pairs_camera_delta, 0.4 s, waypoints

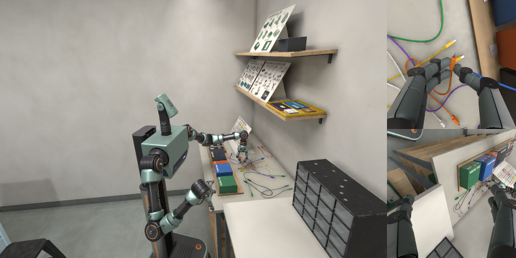R 104 378 1154, 30 40 86, -4 -90 43, 126, tips 0 -75 146, 12 74 147, -12 74 147. L 417 278 1732, -3 98 18, -96 -8 26, 2, tips 0 11 145, 12 -8 147, -12 -8 146. Base. Camera 1800, -8 -93 -35

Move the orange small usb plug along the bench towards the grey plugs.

R: position x=+0 y=+0 z=+0 | L: position x=+24 y=+29 z=-62 rotation rx=+4.4 ry=-15.7 rz=-7.6 grip=-2 thumb thumb_x=+0 thumb_y=-11 thumb_z=-5 index index_x=+0 index_y=+10 index_z=-4 middle middle_x=+0 middle_y=+8 middle_z=-4 | base forward=+0 left=+0 turn_left=+0.0
